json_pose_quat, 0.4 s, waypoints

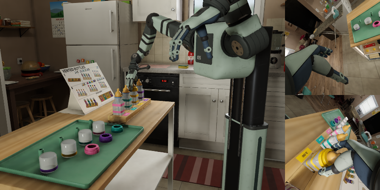R 330 -503 133, 0 0 -100, 58 81 0, 72, tips 13 -3 104, 20 82 105, 5 82 105, -8 34 56. L 386 407 395, 0 0 -100, -100 0 0, 81, tips 13 10 103, 18 -89 104, 3 -90 105, -11 -90 102. Base. Camera 667 977 442, -25 -94 -23, -96 26 -1
{"right": {"position": [0.330, -0.503, 0.133], "rotation": [0.003, 0.306, 0.952, -0.002], "gripper": 0.072, "thumb": [0.013, -0.003, 0.104], "index": [0.020, 0.082, 0.105], "middle": [0.005, 0.082, 0.105], "ring": [-0.008, 0.034, 0.056]}, "left": {"position": [0.386, 0.407, 0.395], "rotation": [0.001, 0.707, -0.707, -0.001], "gripper": 0.081, "thumb": [0.013, 0.010, 0.103], "index": [0.018, -0.089, 0.104], "middle": [0.003, -0.090, 0.105], "ring": [-0.011, -0.090, 0.102]}, "base": [0.000, 0.000, 0.000]}

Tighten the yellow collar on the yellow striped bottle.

{"right": {"position": [0.328, -0.504, 0.135], "rotation": [0.000, 0.013, 1.000, -0.002], "index": [0.020, 0.083, 0.105], "ring": [-0.008, 0.034, 0.055]}, "left": {"position": [0.387, 0.407, 0.395]}}
